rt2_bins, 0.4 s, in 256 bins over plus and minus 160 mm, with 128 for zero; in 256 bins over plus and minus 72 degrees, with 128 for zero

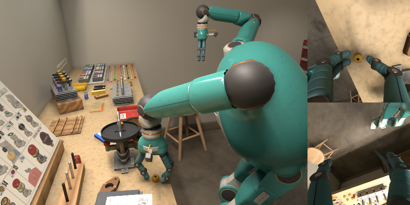R 248 -401 1081, 0 0 -100, 0 100 0, 126, tips 0 -75 146, 12 74 147, -12 74 147. L 322 410 870, 0 1 -100, 100 7 0, 37, tips 0 27 145, 12 -27 147, -12 -27 146. Base. Camera 125 1020 1374, 27 -89 -37, -96 -26 -6

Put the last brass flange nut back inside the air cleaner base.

0 128 128 128 128 128 128 0 128 128 128 128 128 128 128 128 128 128 128 128 128 128 128 205 128 122 128 128 135 128 128 133 128 128 128 128
